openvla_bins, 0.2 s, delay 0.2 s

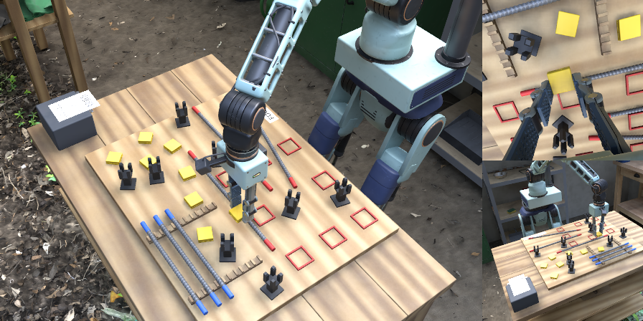R 2 102 1196, 0 67 74, -58 -60 54, 33. Base. Camera 1893, 0 -68 -73

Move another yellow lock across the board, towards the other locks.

126 136 137 128 128 128 0 128 128 128
